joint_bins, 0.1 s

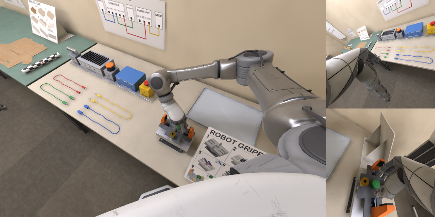R joints 61 46 -80 95 -80 101 45, 414 -183 151, -5 -1 -100, -96 -29 5, 43, tips 13 20 135, 26 79 135, 6 79 135, -11 44 71. L joints 1 80 8 144 62 -81 53, 473 399 372, 0 0 -100, -100 0 0, 104, tips 9 10 133, 25 -112 135, 6 -113 135, -11 -113 131. Torso joints 844. Base. Camera 125 -21 733, 56 -18 -81, -30 -95 0

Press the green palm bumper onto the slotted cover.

137 128 125 128 136 128 129 99 128 128 128 128 128 128 128 128 128 128 128 128 128 128 128 128 128 128 128 255 128 128 128 128 128 128 128 128 128 128 128 128 128 128 128 128
